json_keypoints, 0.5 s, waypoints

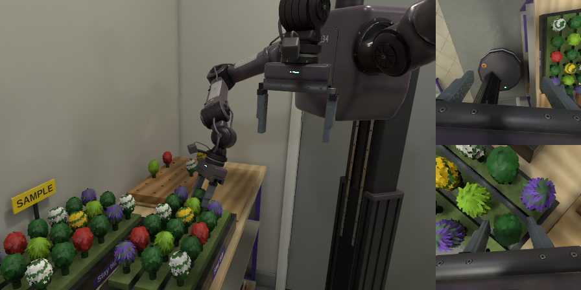R 429 -104 116, 38 9 -92, 23 -97 0, 59. L 332 259 417, 0 0 -100, 72 -70 0, 110. Base. Camera 616 760 546, -26 -93 -28, -96 26 2
{"right": {"points": [383.1, -114.3, 226.2, 419.4, -65.0, 115.6, 437.8, -142.0, 115.7]}, "left": {"points": [332.1, 259.4, 536.7, 378.9, 214.2, 416.7, 285.4, 304.6, 416.7]}, "base": [0.0, 0.0, 0.000]}

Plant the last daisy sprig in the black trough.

{"right": {"points": [382.4, -117.6, 283.9, 418.5, -66.5, 173.5, 437.6, -146.7, 173.4]}, "left": {"points": [332.3, 259.2, 536.5, 379.1, 214.1, 416.5, 285.7, 304.5, 416.6]}, "base": [-0.1, -0.1, 0.000]}
